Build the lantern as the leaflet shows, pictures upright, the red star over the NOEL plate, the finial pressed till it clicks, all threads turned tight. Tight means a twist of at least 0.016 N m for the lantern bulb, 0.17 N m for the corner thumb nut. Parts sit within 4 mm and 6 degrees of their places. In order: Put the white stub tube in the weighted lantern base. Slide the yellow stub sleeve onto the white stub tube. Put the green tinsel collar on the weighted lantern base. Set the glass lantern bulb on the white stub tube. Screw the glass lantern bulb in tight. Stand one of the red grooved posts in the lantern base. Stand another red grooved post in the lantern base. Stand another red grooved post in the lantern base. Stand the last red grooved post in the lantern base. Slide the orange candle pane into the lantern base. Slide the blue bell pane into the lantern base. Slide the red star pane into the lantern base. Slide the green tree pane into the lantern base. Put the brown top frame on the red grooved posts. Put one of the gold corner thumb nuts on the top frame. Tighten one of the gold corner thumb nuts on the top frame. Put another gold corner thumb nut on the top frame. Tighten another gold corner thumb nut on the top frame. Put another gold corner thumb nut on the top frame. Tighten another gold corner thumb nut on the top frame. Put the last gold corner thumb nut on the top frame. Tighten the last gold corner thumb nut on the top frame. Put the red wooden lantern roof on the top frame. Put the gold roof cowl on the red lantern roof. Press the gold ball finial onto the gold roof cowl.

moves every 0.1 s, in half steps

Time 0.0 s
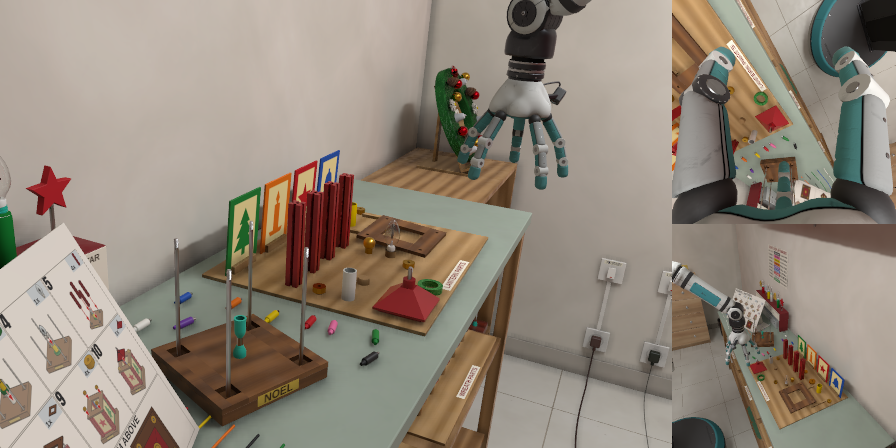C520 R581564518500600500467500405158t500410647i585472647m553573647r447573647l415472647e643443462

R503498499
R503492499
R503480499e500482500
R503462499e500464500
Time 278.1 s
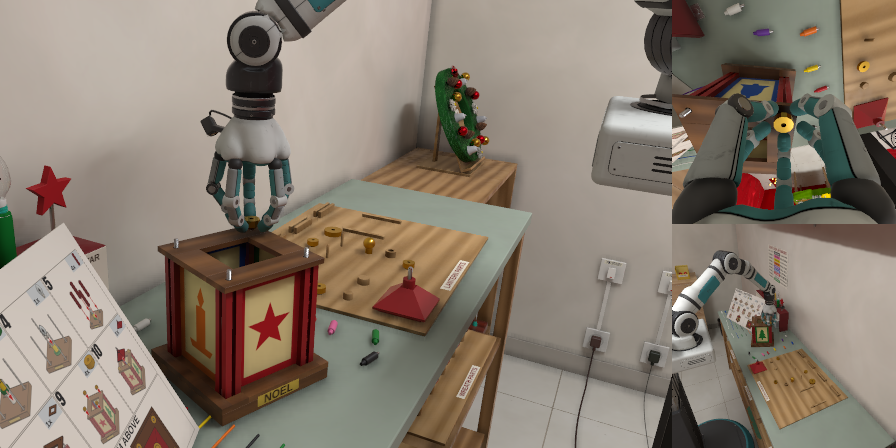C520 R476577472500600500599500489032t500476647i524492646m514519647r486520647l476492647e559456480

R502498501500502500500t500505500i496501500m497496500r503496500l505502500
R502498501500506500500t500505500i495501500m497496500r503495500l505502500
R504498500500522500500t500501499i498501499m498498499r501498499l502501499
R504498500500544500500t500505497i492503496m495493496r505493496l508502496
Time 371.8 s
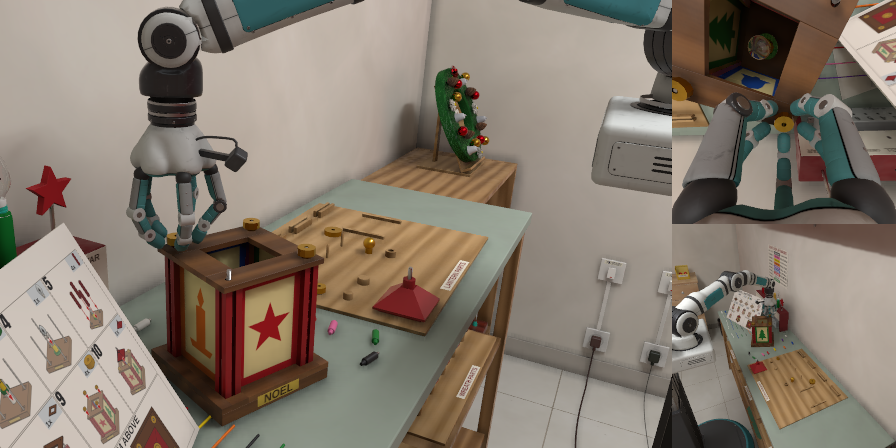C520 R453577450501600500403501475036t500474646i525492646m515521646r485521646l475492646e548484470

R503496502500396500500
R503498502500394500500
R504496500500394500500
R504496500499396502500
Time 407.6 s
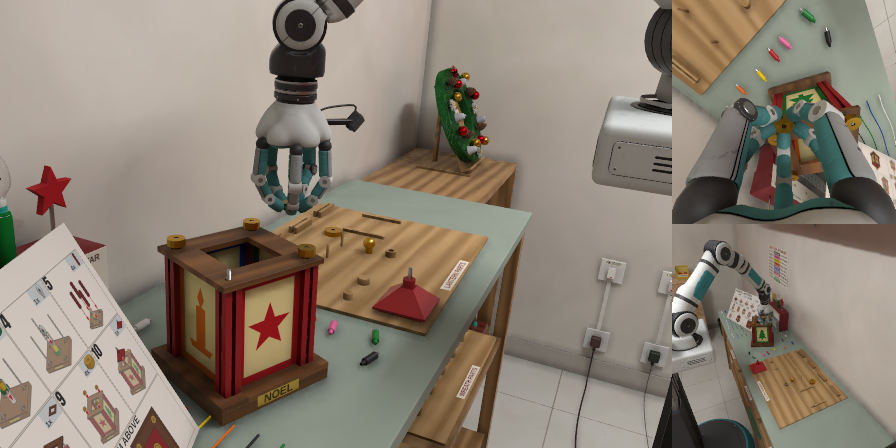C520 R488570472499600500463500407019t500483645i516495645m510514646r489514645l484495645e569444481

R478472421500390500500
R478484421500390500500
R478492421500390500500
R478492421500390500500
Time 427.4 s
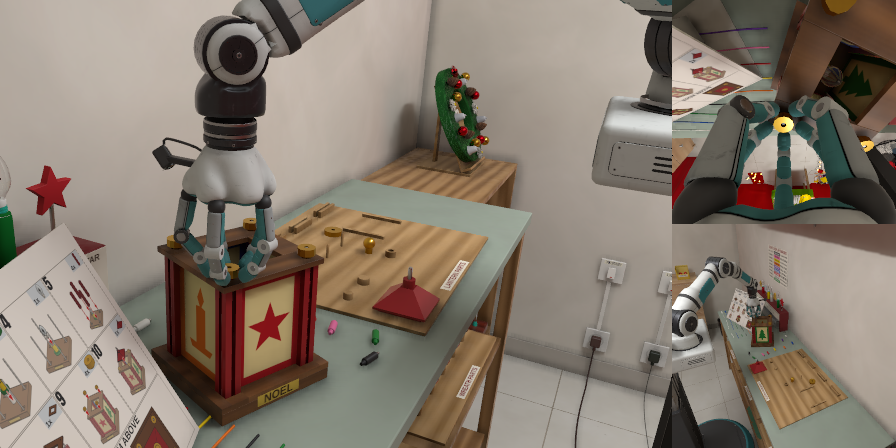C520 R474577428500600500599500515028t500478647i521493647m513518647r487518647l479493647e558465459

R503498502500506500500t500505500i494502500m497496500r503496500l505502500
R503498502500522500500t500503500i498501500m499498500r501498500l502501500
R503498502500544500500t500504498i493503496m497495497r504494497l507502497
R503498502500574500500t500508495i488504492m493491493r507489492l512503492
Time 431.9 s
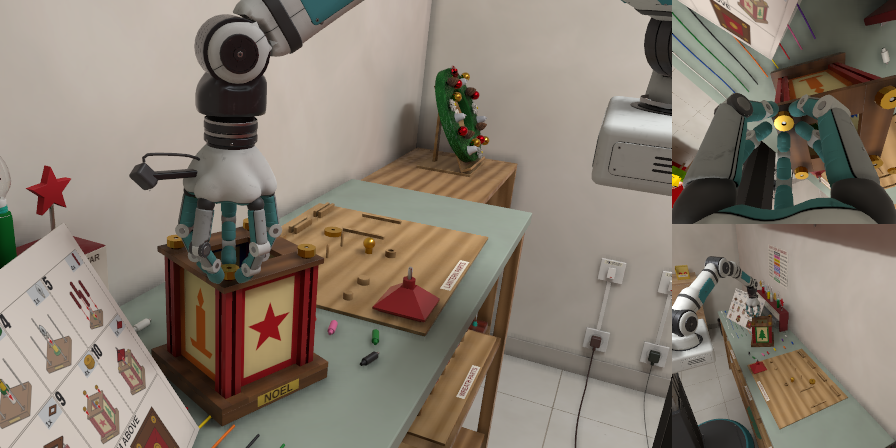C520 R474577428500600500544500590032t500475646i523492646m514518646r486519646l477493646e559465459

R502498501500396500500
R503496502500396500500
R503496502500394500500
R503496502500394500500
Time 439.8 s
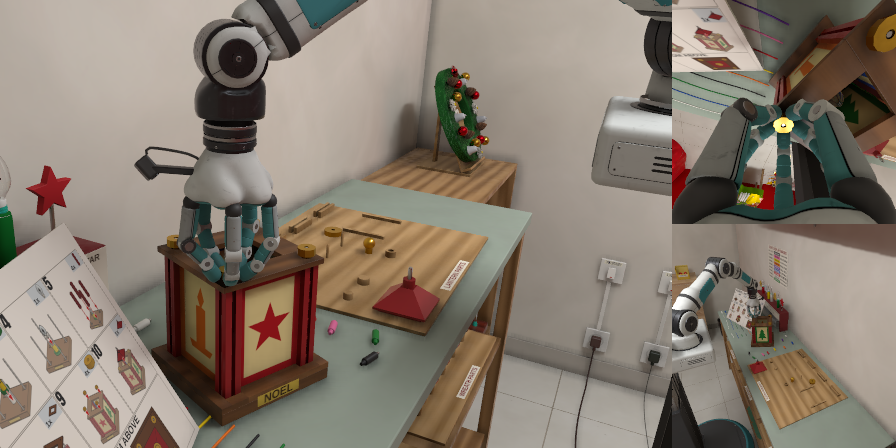C520 R474578428500600500585500552021t500481646i517494646m511514646r489515646l482494646e558466459

R503492502500498500500
R503492502500494500500t500500499i500500499m500500499r500500499l500500499
R503492502500482500500t500500499i500500499m500501499r499501499l500500499
R504494500500448500500t500496499i503499499m502503499r497503499l496499499
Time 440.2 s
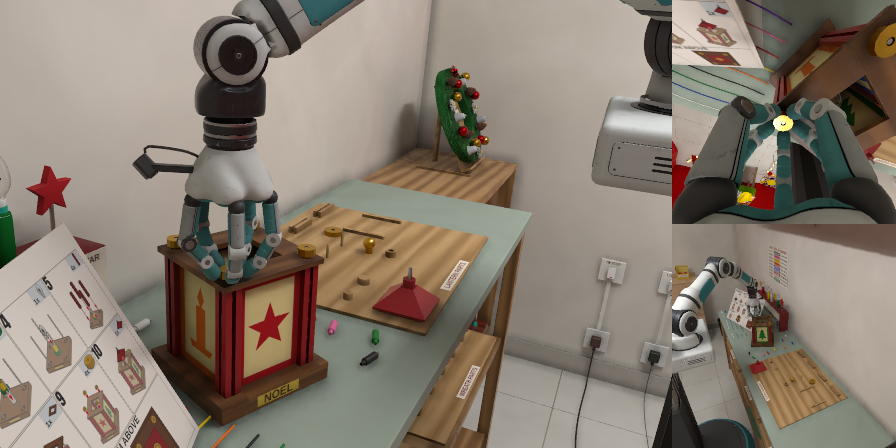C520 R474577428501600500579499561024t500479646i519494645m511515645r488516645l481493645e558465460

R503496499499416502500i504499500
R502496501499400502500
R503496502500396500500m502503501r499502501l498499501
R503498502500396500500t500499501i502499501m502503501r499502501
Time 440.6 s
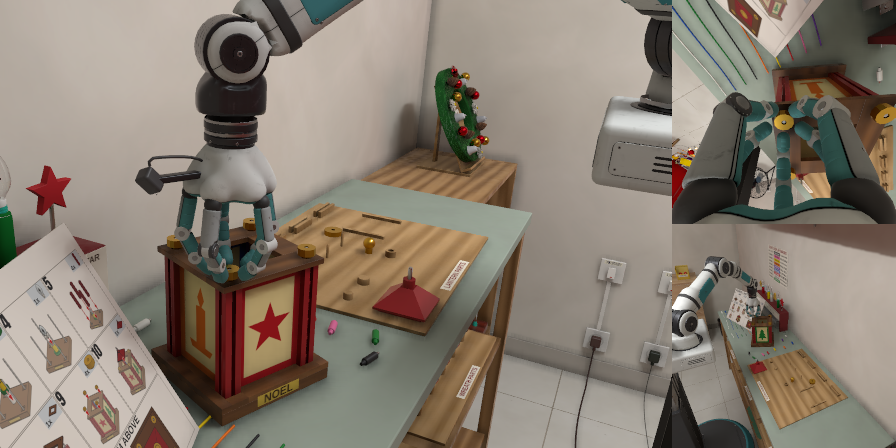C520 R474577428500600500517500598031t500476645i522493646m514518645r486519645l477492645e558465460

R503498502500396500500l498499501
R503498502500396500500t500499501i502499501m501502501r499502501l499500501
R503498502500396500500l499500501
R503498499500396500500
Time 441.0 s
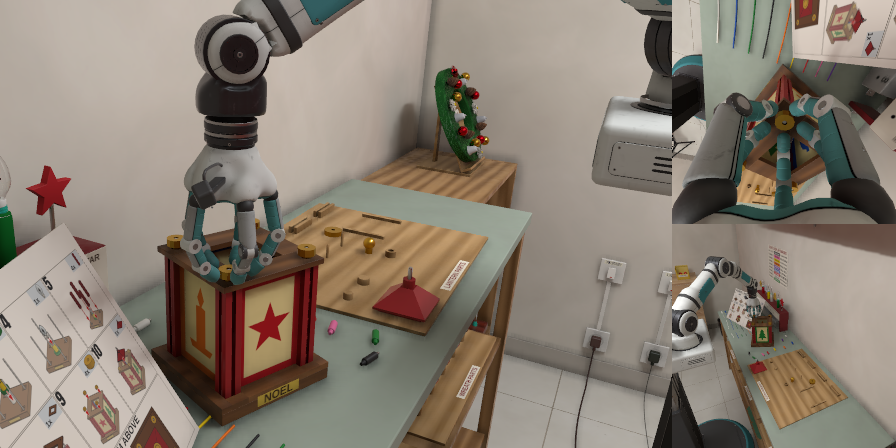C520 R474577428500600500452500588035t500475646i524492646m515520646r485520646l476492646e558465460

R502496501500398500500i501500500
R502496501500398500500
R503496502500396500500
R504498500500396500500
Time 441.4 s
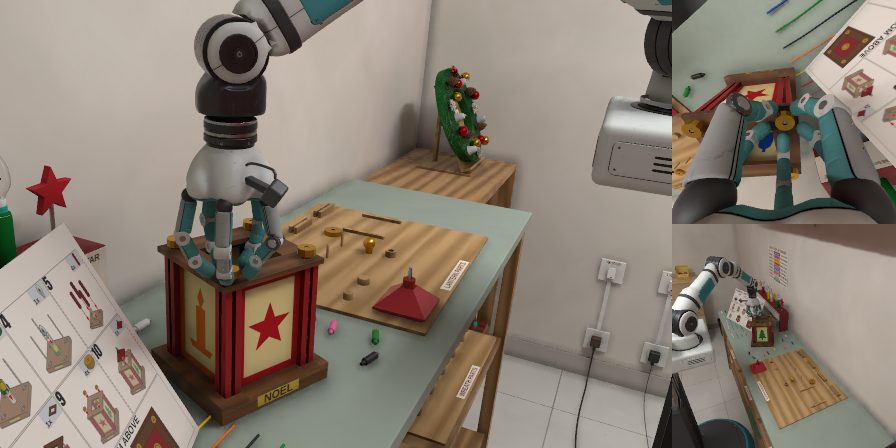C520 R474577428500600500402500521035t500475646i525492646m515521646r485520646l476492647e558465460

R504498500500396500500
R502498501500396500500
R502496501500396500500
R503496502500396500500
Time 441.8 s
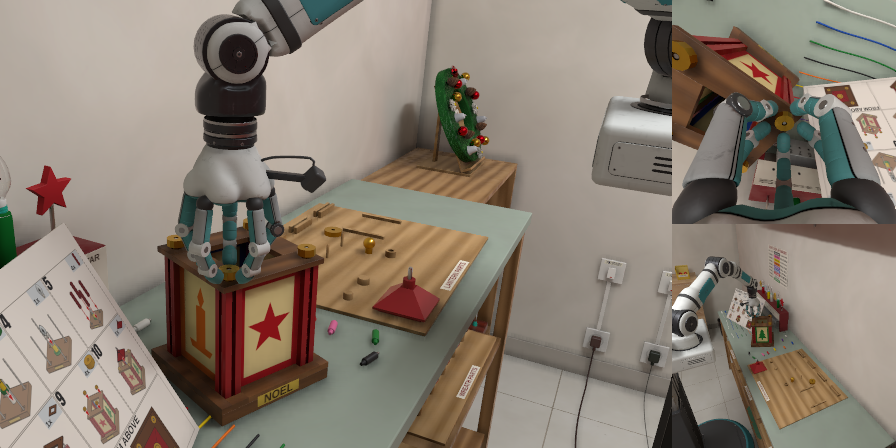C520 R474577428500600500415500447035t500475646i525492646m515521646r485520646l476492647e558465459

R503496502500396500500
R503498502500396500500
R502498501500396500500
R503500499500396500500
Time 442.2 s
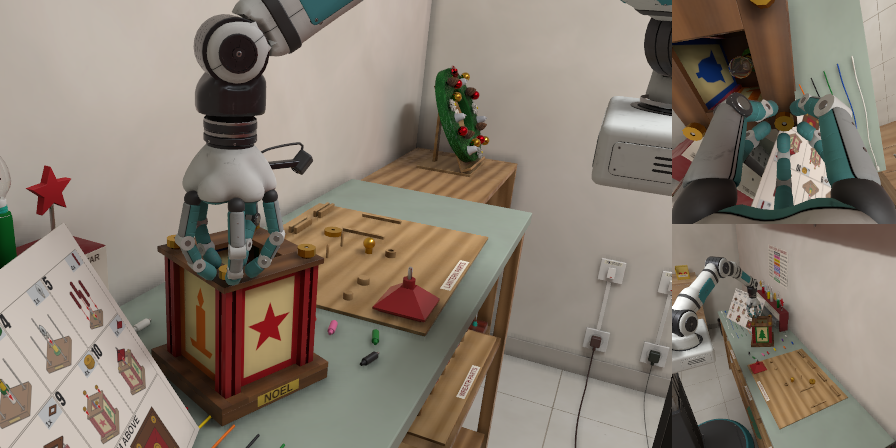C520 R474577428500600500467500406035t500475646i525492646m515521646r485520646l476492647e558465460

R504500500500398500500
R503500502500398500500
R502500501499396502500
R502500501499396502500
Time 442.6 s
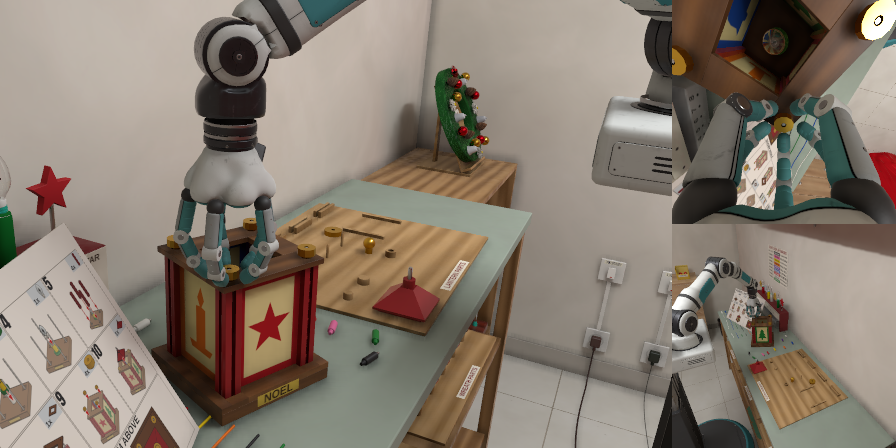C520 R474578428500600500550500414035t500475646i525492646m515521646r485520646l476492647e558465459

R503498502500396500500
R503496502500422500500
R504498500500464500500
hold
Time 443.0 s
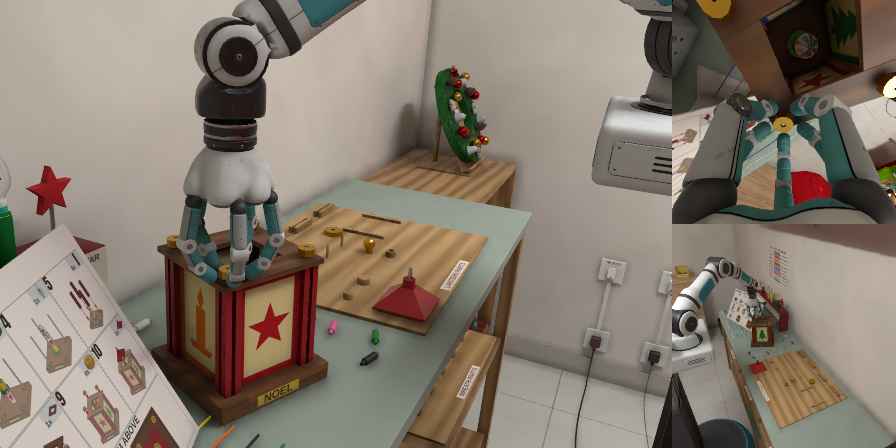C520 R474578428500600500583500444035t500475646i525492646m515521646r485520646l476492647e558465459

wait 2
Rt500503500i497501500m498497500r502498500l504501500
Rt500504500i496501500m497496500r504495500l505502500
R502496501500502500500t500504500i496501500r503497500l505502500
R502496501500506500500t500504500i495502500m497496500r503496500l505502500
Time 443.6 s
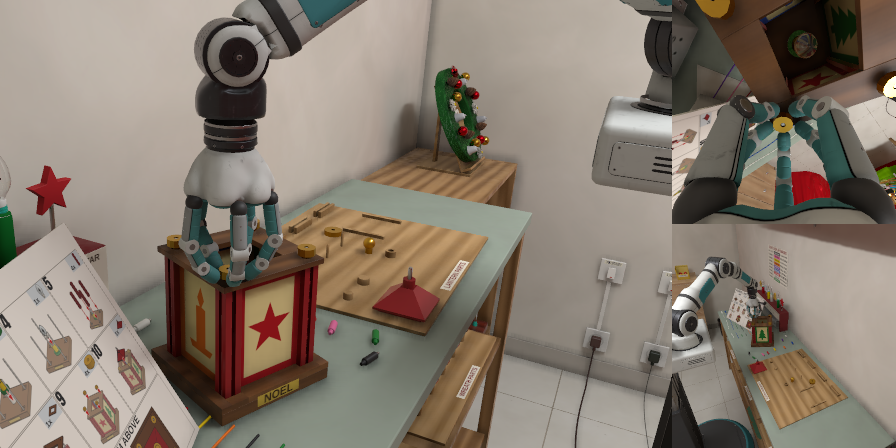C520 R474578428500600500582500443028t500478646i522493647m513518647r487517646l480493647e558466459

R503498502500522500500t500504500i495502500m497496500r503496500l505502500
R503498502500542500500t500504500i495502500l504501500
R503498502500568500500t500502499i497501498m498497498r502497498l505501497
R503500502500590500500t500506496i492503494m494492494r505493494l512503493
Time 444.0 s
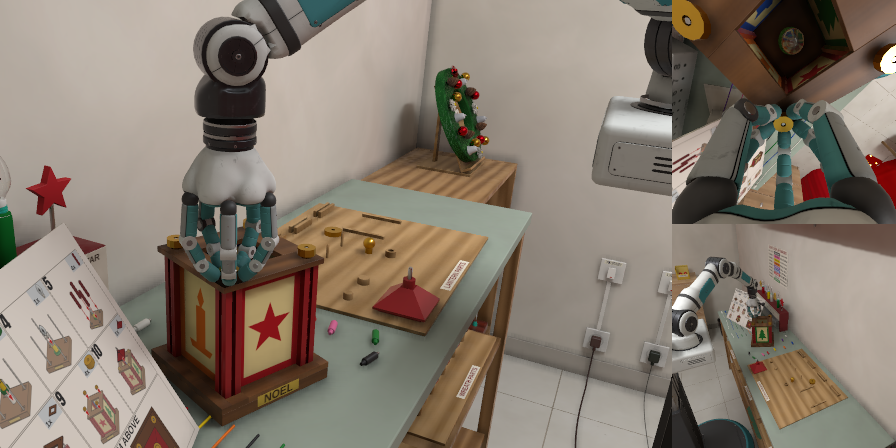C520 R474578428500600500562500421022t500481647i518494647m511515647r489515647l481495648e558466459

R503500502500602500500t500509494i486505491m491488491r508488491l517504490
R503498502500604500500t500511493i484505490m489486489r509486490l519505488
R503496502502604501500t500513493i482506489m488484488r511484489l522505487
R503496502502604501500l522504487
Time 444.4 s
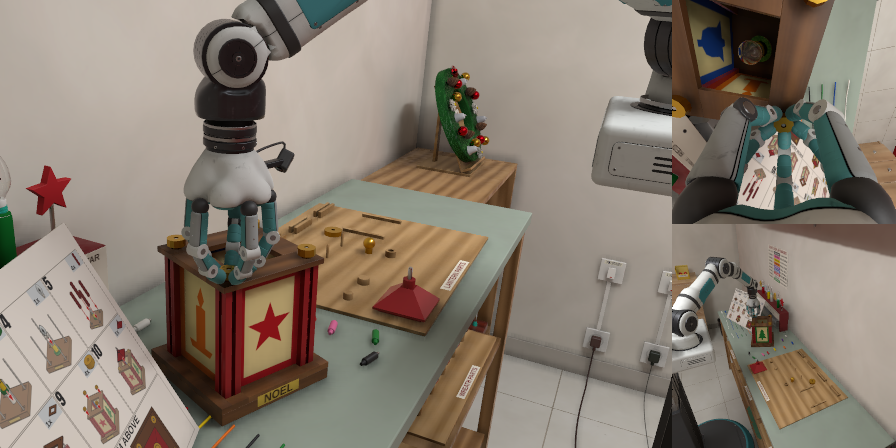C520 R474578428500600500491500400019t500482645i516494645m510514645r490514645l483496646e558466459

R503496502500604500500r510484489
R505496503500604500500i482507489
R505496503500604500500
R505496503500604500500
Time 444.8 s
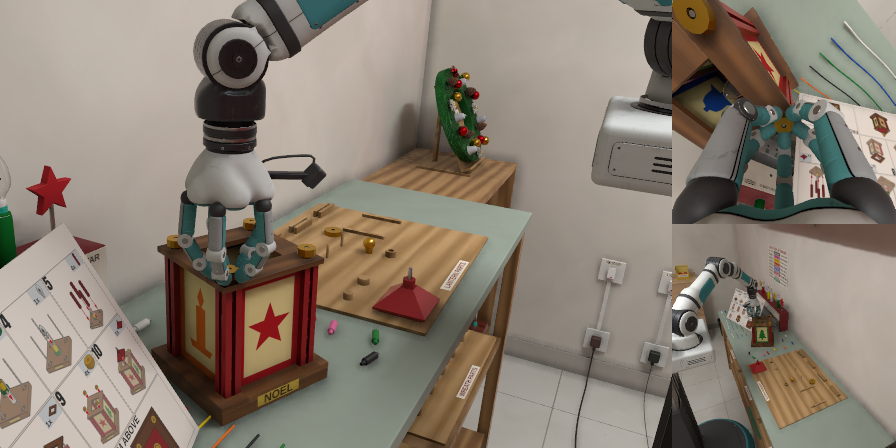C520 R474578428500600500424500435019t500483645i516495645m510514645r490514645l483496646e558466459

R505496503500604500500
R505496503500604500500
R505496503500604500500
R505496503500604500500
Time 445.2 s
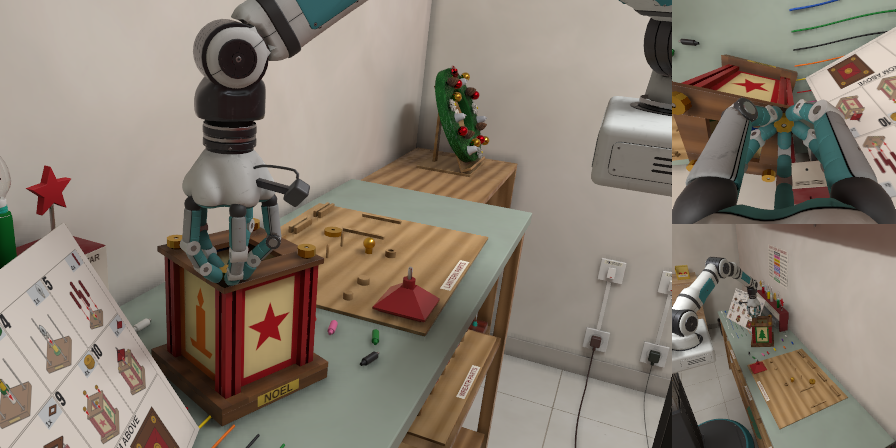C520 R474578428500600500400500506019t500483645i517495645m510514645r490514645l483496646e558466459

R505496503500604500500
R505496503500604500500m488483488r509483489l522502487
R505496503500604500500
R503496502500604500500
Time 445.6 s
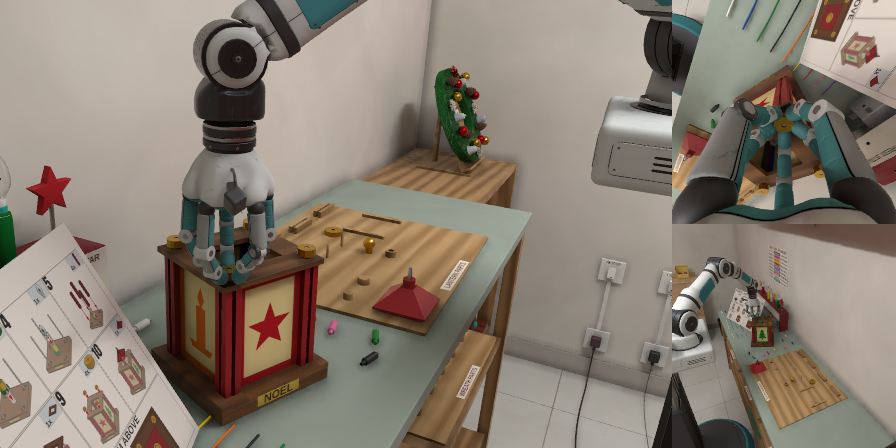C520 R474578428500600500433500574019t500482645i517494645m510514645r491514645l483495646e558466459

R504496500500604500500
R504494500500604500500i482509488l521503487
R504496500500604500500
R503496502502606501500i482511488m484486488r505482490
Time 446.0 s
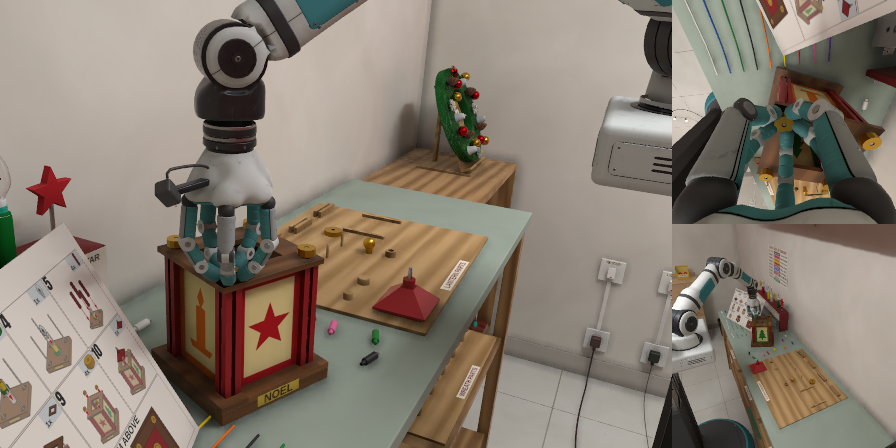C520 R474578428501600500502500600019t500482645i517492645m513511645r494516645l484496645e558466459

R503494502502600501500t500513492m483488488r503481490l521500488
R504494500500562500500i484513488m481491488r500480490l522497488
R504494500499524502500i486516489m480493489r500479490l523493488
Ri486517489m478494489l523491488
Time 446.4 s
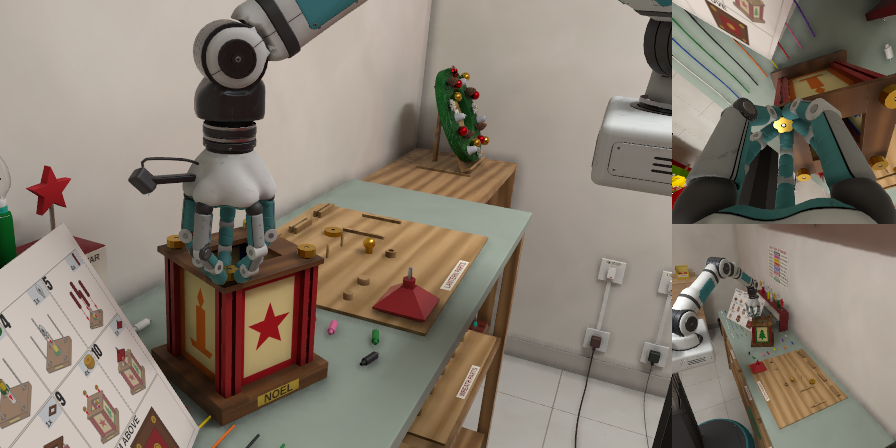C520 R474578428500600500547500588018t500482645i515490645m515508645r493515645l483500645e558466459

hold
Rt500510495i487510492m485493492r505487493l518497491
Rt500504499i496504498m494498498r501495498l506498498
Rt500499500i500499500m501500500r501500500l500501500
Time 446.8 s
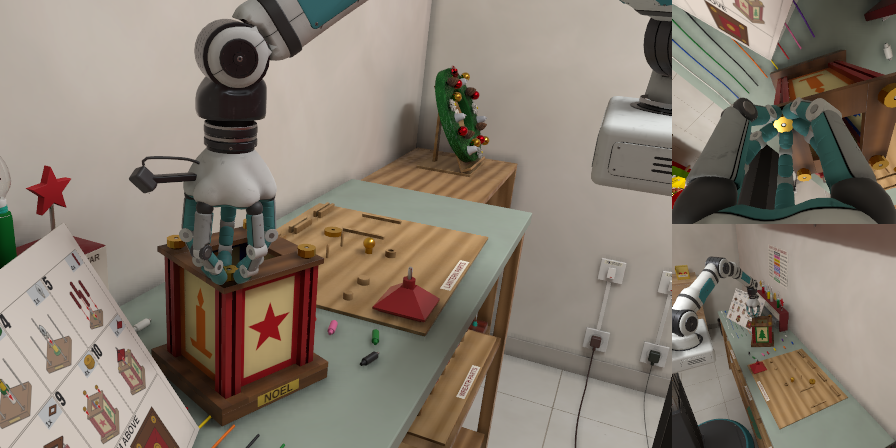C520 R474578428500600500547500588020t500481646i515490646m515509645r492515645l482499646e558465459

Rr500500499l499500500
Rt500499499i500500499m500501499r499500499
Ri501501499r499500499l499499499
Rt500497499i503500499m500503499r498502499l498498499
R503498502t500496500i504500500m501504500r497503500l496498500
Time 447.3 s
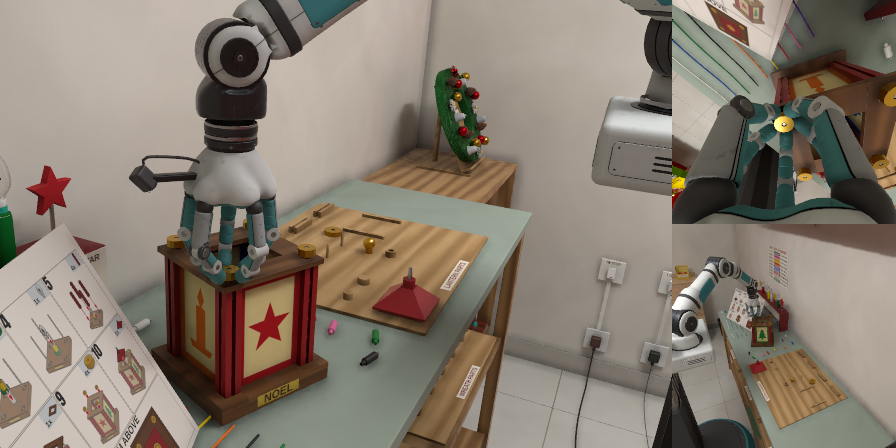C520 R474578428500600500548500588025t500479645i518489645m517511645r491517644l480498645e558465459

Rt500497500
Rm501503500
Rt500499501i503501501m500505501r497501501l498497501
Rt500498501i503502501m499506501r497501501l498496501
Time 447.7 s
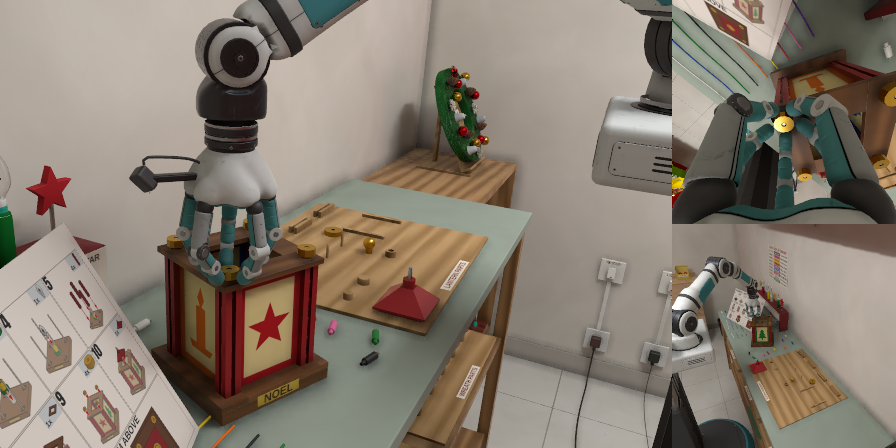C520 R474578428500600500548500588031t500476646i521490646m517516645r488520645l477496646e558465459

Ri503502501m498505501r497501501
Rm498504501r498501501l499497500
Ri502501500r498501501l499498500
Rt500501500i499502500m499501501r499500501l502499500
Rt500504500i496502500m497497500r502497500l504501500
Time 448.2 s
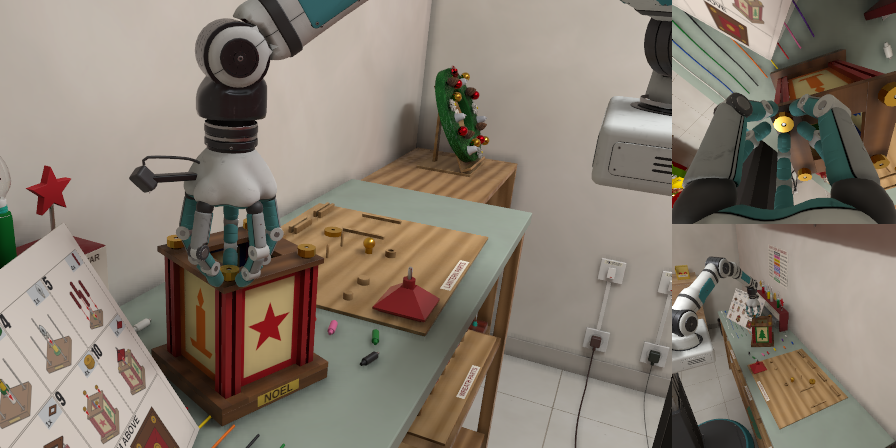C520 R474578428500600500548500588035t500475646i524492646m515520646r485521646l476492646e558465459

Rr503496500
Rt500504500i496502500m497496500r503496500l505501500
R503498502500502500500t500504500i496502500m497496500r503496500l505501500
Rt500504500i496502500r503496500l505501500
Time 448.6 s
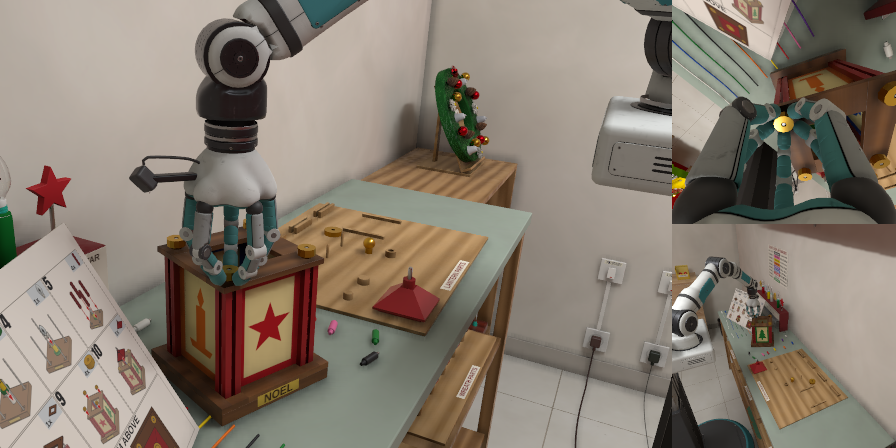C520 R474578428500600500549500587024t500480646i519494647m512516647r489516647l481494647e558465459

Rt500502500i499500500r501498500l501501500
Rt500505497i492502495m496494496r504494496l508503495
Rt500510494i483505490m491487491r509487491l516505490
R503498502500502500500t500515491i478507486m488483487r512483486l521507486
R502496501500504500500t500514492r511484488
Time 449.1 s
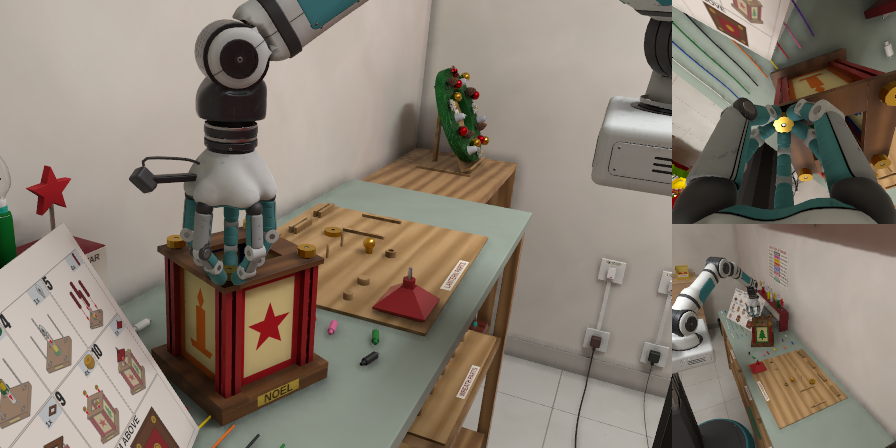C520 R474578428500600500549500587019t500482645i517495646m510514645r491514645l483494646e558466459

R502496501500512500500
R502494501500526500500m489485489
R502494501500556500500
R502494501500578500500m488486489r509484489l520505488
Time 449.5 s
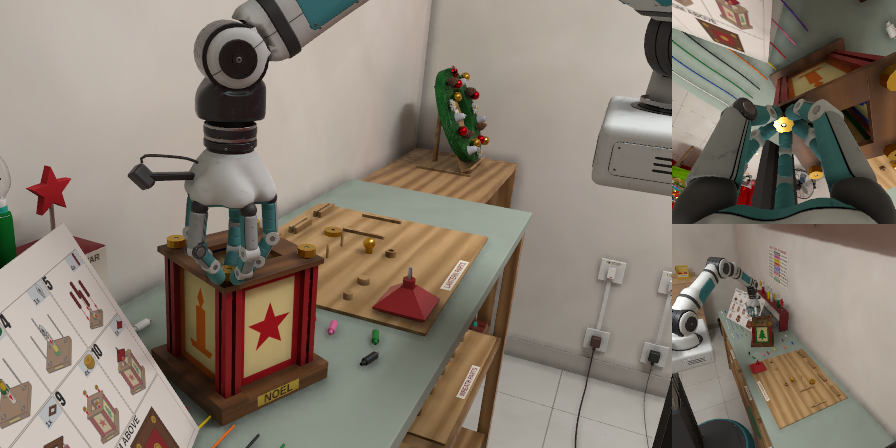C520 R474578428500600500567500574019t500482645i517493646m512512645r493515645l483497645e558466459

R502494501500556500500i481509487m486487489r507482489l520502488
R502494501500522500500i483511488m484489489r506481489l521498488
Ri484513488m483490489r505481489l522495488
Ri484514488m482491489r504480489l522494488
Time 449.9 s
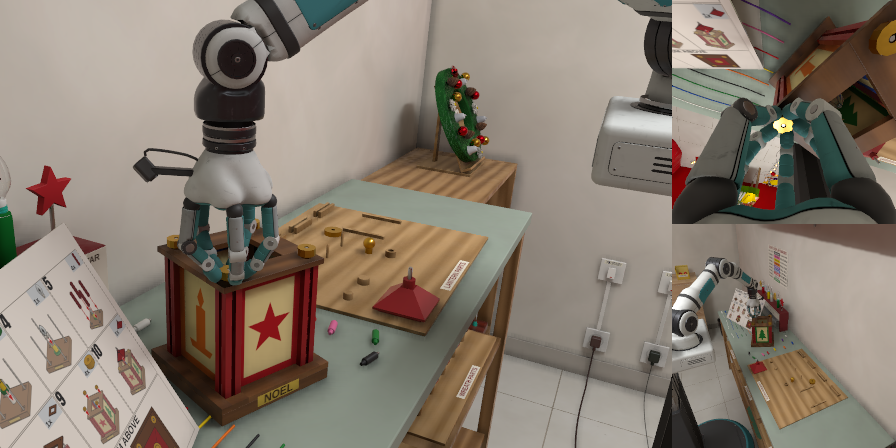C520 R474578428501600500583499555019t500482645i515491645m513510645r493515645l483499645e558466459

hold
Ri485515488m481492489r503480489l523493488
R500492500
Ri485517488m481492489l523492487
hold
Rm481491489r504479488l524492487
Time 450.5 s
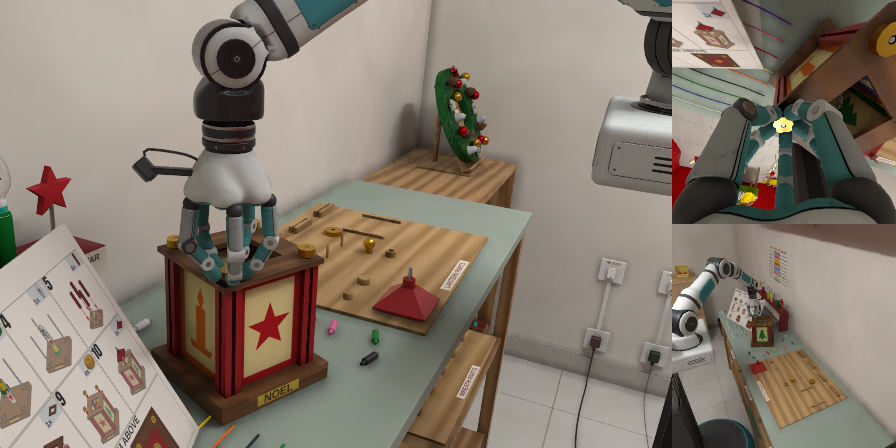C520 R474578428501600500583499556019t500482645i515493645m512512645r492515645l482496646e558466459

hold
hold
Rt500507496i491506495m492494495r503490495l512500494
Rt500501500i500499500m500499500r501500500l500501500
Rt500499500m501500500r501501500
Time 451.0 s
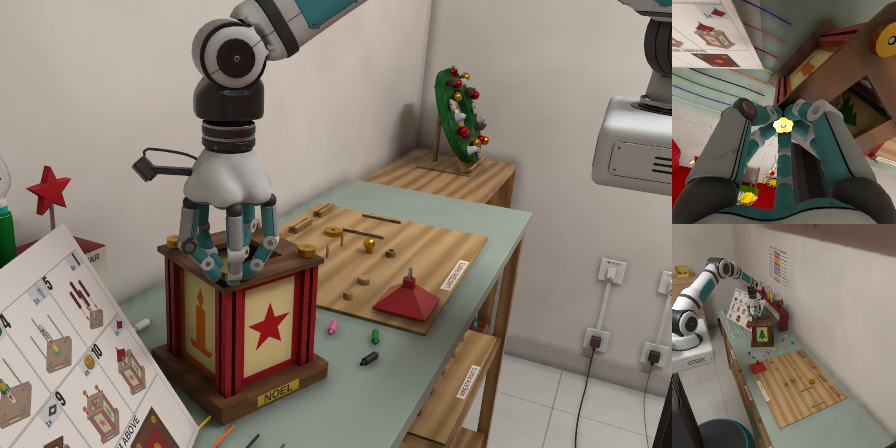C520 R474578428501600500583499556020t500482645i516493646m513512646r490516646l482497646e558466459

Ri501500500m500501500l500499500
Rt500499499m499501499r500499499l500498499
Rt500498500i501500499m499501499r499499499l500498499
Rt500496500i504499499m501504499r497502499l497497499
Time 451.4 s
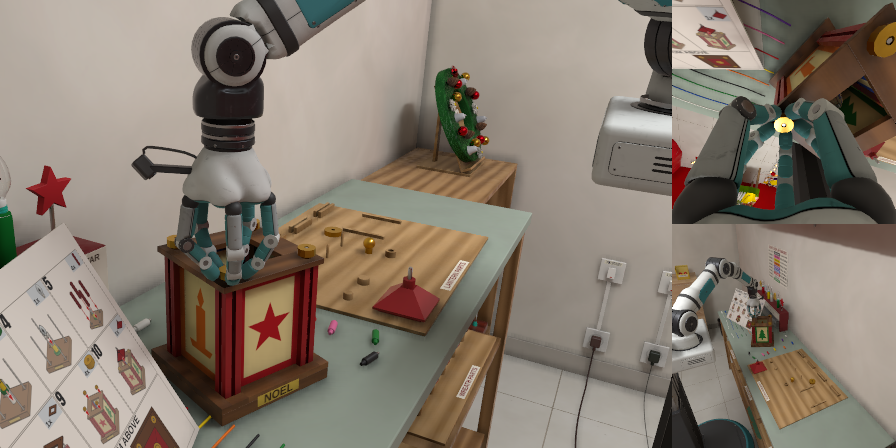C520 R474578428501600500583500555024t500480645i517492646m514514646r490518646l480496646e558466459

Rl496497499
Ri503499500r498502499l497498500
Ri503500501m501502501r498502500l498499501
Rt500498501i503500501m501503501r498502501l499499501
Ri503500501r498501501l499499501
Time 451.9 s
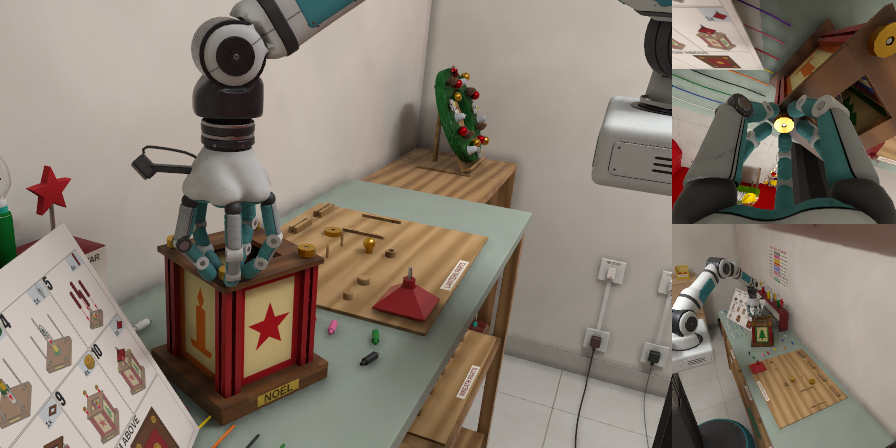C520 R474578428501600500583500555031t500477645i521492645m515518645r487520645l476493646e558466459

Rt500498501i503500501r498501501
Rm500502501
Rt500499500l499499500
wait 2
R504500500
hold
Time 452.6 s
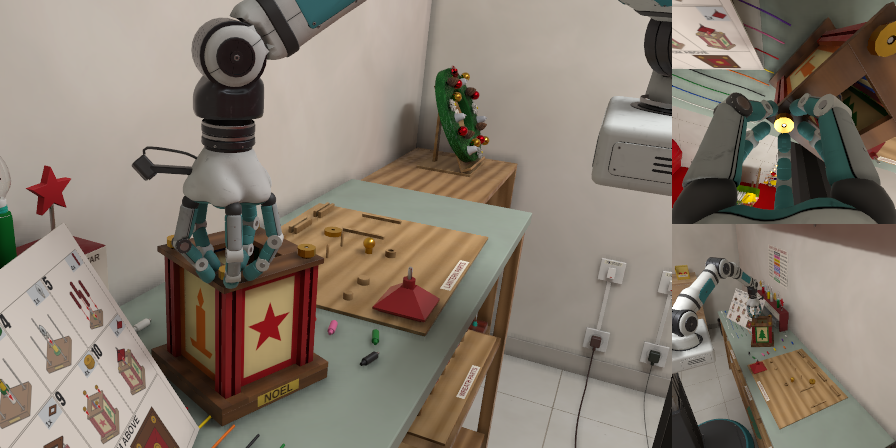C520 R474578428501600500583499555036t500474646i524492646m515521647r485521646l475492646e558466459

hold
hold
R505472503t500498500i502500500m501502499r498502500l498499500
R511450509m501502499
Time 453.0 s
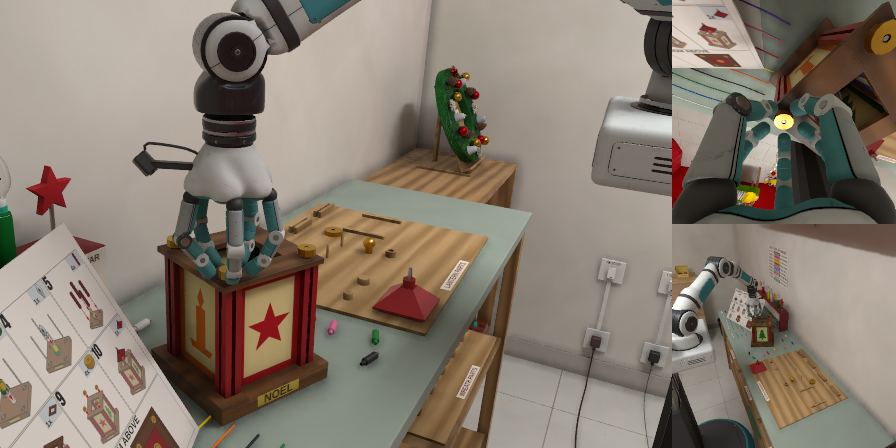C520 R474575428500600500583500555037t500474646i525492646m516522646r484522646l474492646e558465460

R532448536m501501500
R558464566
R574478587
R581490594
